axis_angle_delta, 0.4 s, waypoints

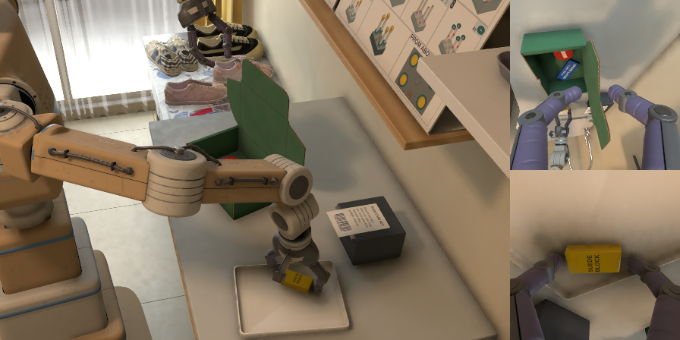R 498 -432 871, 16 14 -98, -66 75 0, 75, tips 0 -46 146, 0 46 147. L 505 82 1094, 31 -45 -84, 94 26 20, 30, tips 0 24 146, 0 -23 147. Base. Camera 92 -1188 1873, 29 71 -65, 93 -36 2

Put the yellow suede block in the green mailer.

right position: 0.0 -0.3 0.0; rotation: -0.64 -0.17 0.75 0.6; gripper: 6.6; thumb: 0.0 0.4 0.0; index: 0.0 -0.5 0.0
left position: 0.0 0.0 0.0; thumb: 0.0 0.0 0.0; index: 0.0 0.0 0.1
base: 0.0 0.0 0.0
